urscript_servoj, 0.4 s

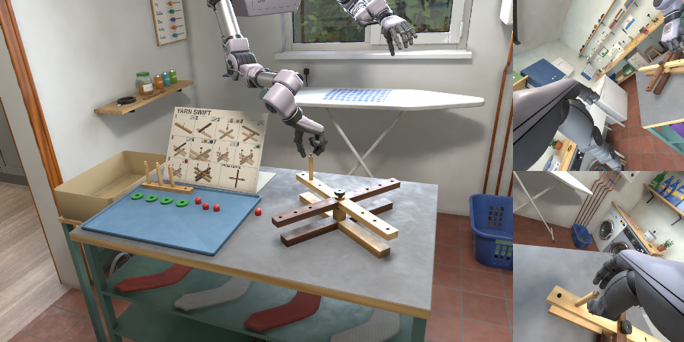R joints 26 4 67 41 -86 -83, 535 -196 189, 3 2 -100, 17 99 2, 29, tips 15 25 124, 22 69 125, 5 69 125, -11 40 66, -27 38 59. L joints -32 61 139 13 -36 27, 419 317 436, 42 2 -91, -80 47 -36, 96, tips 15 12 123, 26 -105 124, 5 -106 125, -16 -106 122, -40 -102 103. Torso joints 730. Base. Camera 1524 -962 691, -79 45 -41, 52 85 -7
servoj([0.4478, 0.0659, 1.1707, 0.7188, -1.5001, -1.4421]) # right
rq_move(177) # right
set_thumb([0.015, 0.025, 0.124]) # right
set_index([0.022, 0.069, 0.125]) # right
set_middle([0.005, 0.069, 0.125]) # right
set_ring([-0.011, 0.040, 0.066]) # right
set_little([-0.027, 0.038, 0.059]) # right
servoj([-0.5555, 1.0629, 2.4207, 0.2206, -0.6216, 0.4798]) # left
rq_move(0) # left
set_thumb([0.015, 0.012, 0.123]) # left
set_index([0.026, -0.105, 0.124]) # left
set_middle([0.005, -0.106, 0.125]) # left
set_ring([-0.016, -0.106, 0.122]) # left
set_little([-0.040, -0.102, 0.103]) # left
set_torso([0.730])
set_base([0.000, 0.000, 0.0000])

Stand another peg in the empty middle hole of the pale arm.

servoj([0.3271, 0.1709, 1.4166, 0.8345, -1.6583, -1.4297]) # right
rq_move(178) # right
set_index([0.023, 0.068, 0.125]) # right
set_middle([0.005, 0.069, 0.126]) # right
set_ring([-0.012, 0.040, 0.065]) # right
servoj([-0.5586, 1.0650, 2.4209, 0.2157, -0.6201, 0.4849]) # left
set_base([0.000, 0.000, 0.0001])
